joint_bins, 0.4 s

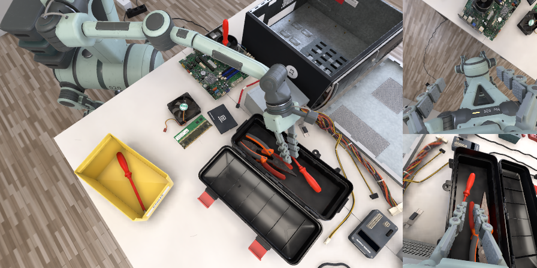R joints 98 2 102 28 58 57 20, 816 -526 99, 36 -51 -78, -73 -67 10, 17. L joints 143 24 -94 96 -40 101 -104, 372 23 327, 0 0 -100, 0 -100 0, 116. Torso joints 211. Camera 610 -748 764, -8 37 -92, 99 9 -5

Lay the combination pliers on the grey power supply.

125 133 129 126 129 125 126 38 128 128 128 128 128 128 128 255 128
